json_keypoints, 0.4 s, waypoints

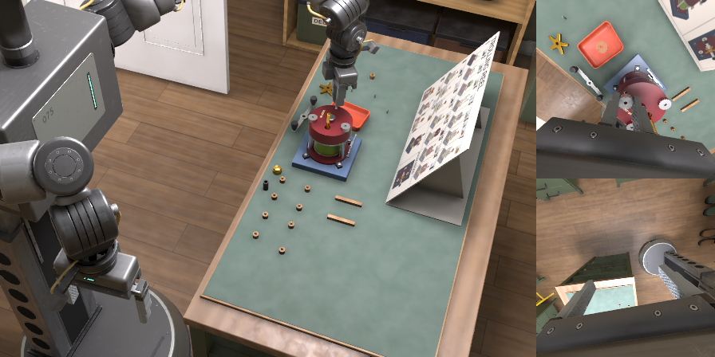R 441 -370 458, 0 0 -100, -99 -10 0, 110. L 551 505 184, 0 0 -100, 57 -82 0, 22. Base. Camera 868 -813 1418, -23 61 -76, 93 37 2
{"right": {"points": [441.1, -369.9, 578.4, 505.8, -363.5, 458.4, 376.5, -377.0, 458.4]}, "left": {"points": [551.5, 505.5, 303.6, 563.3, 488.1, 183.6, 539.1, 522.6, 183.6]}, "base": [0.0, 0.0, 0.000]}

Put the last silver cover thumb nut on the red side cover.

{"right": {"points": [440.4, -370.9, 578.0, 505.1, -364.4, 458.1, 375.8, -377.9, 458.0]}, "left": {"points": [550.6, 504.4, 294.0, 560.2, 490.9, 174.0, 541.3, 518.0, 174.0]}}
